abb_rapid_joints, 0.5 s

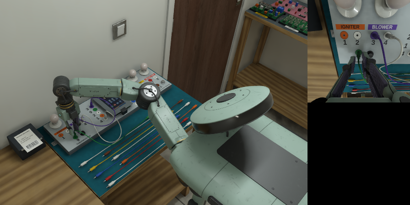R joints 19 108 -86 72 -66 104 57, 753 196 940, -15 0 -99, 0 -100 0, 18. Torso joints 584. Base. Camera -166 676 2112, 48 -52 -70, -70 -71 5
MoveAbsJ [18.5,108.3,-86.3,71.8,-66.4,104.0,56.5], vmax, fine, tool0;
g_MoveTo 17.9;
Set_torso [583.9];
Set_base [0.0,0.0,0.0];

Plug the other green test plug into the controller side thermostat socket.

MoveAbsJ [28.4,114.2,-80.7,79.7,-59.9,105.3,69.1], vmax, fine, tool0;
Set_base [-0.1,0.0,0.0];
